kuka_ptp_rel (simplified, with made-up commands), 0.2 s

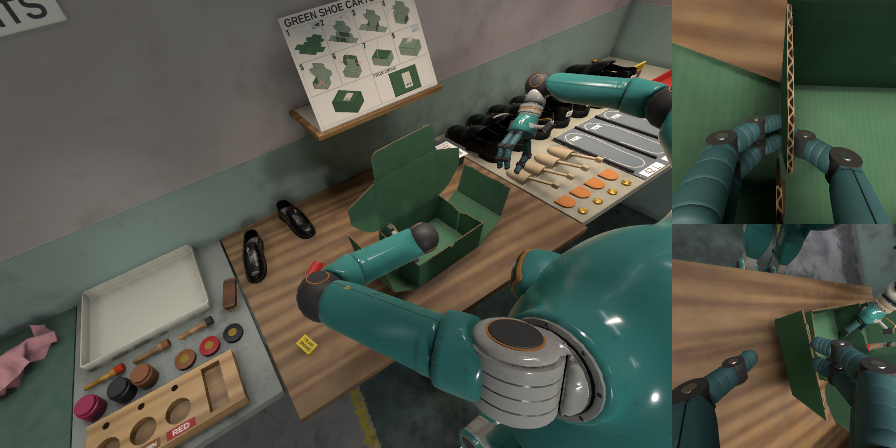R joints 85 74 -73 68 136 -96 -76, 475 -309 195, -31 58 -75, 12 81 58, 53, tips 0 -36 145, 12 35 146, -12 35 147. L joints 79 47 -81 114 -140 77 5, 496 96 30, 51 0 -86, 5 -100 3, 0, tips 0 6 145, 12 -8 146, -12 -7 146. Torso joints 466. Base. Camera -28 460 824, 67 -26 -70, -48 -87 -14

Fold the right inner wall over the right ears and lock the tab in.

R: PTP_REL {A1 -3.59, A2 -0.92, A3 0.61, A4 -0.01, A5 0.31, A6 2.79, A7 -1.69}
R: GRIP(53.4)
L: PTP_REL {A1 0.02, A2 -0.05, A3 0.00, A4 -0.06, A5 0.02, A6 0.01, A7 -0.02}
